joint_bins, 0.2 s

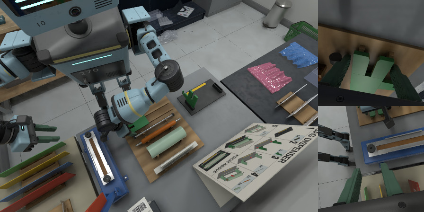R joints 123 62 -80 114 -58 83 -48, 420 -210 215, -10 49 -86, 98 21 0, 36. L joints 122 8 -110 97 -82 92 10, 415 56 23, -8 37 -92, -98 -22 0, 72. Torso joints 417. Base. Camera 736 94 758, -46 18 -87, 35 94 0

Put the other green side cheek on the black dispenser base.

128 128 128 128 128 128 128 83 128 129 129 128 129 128 127 74 128 128 128 128
